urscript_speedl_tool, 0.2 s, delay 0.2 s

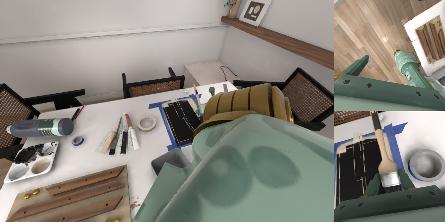R 207 564 558, -15 82 55, 96 -1 27, 50. L -482 181 -313, 0 100 0, 47 0 88, 110. Base. Head -62 45. Camera 1363, 0 71 70, 100 0 0

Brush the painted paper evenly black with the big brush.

speedl(in_tool([0.133, -0.002, 0.093, 0.00, 0.00, 0.00]), a=5) # right
rq_move(162) # right
speedl(in_tool([0.000, 0.000, 0.000, 0.00, 0.00, 0.00]), a=5) # left
rq_move(0) # left
set_base([0.000, 0.000, 0.00])
set_head([0.00, 0.00])
